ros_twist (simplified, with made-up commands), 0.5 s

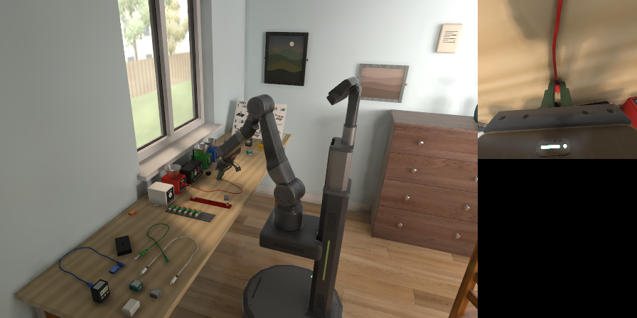R 522 -196 15, 41 -8 -91, 20 98 0, 10. Base. Camera -185 1348 870, 32 -86 -40, -93 -36 1

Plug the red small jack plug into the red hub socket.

twist: {linear: {x: -0.033, y: 0.014, z: 0.101}, angular: {x: -0.02, y: 0.02, z: 0.04}}
gripper: {position: 0.000}
cmd_vel: {linear: {x: 0.000, y: 0.000}, angular: {z: 0.000}}
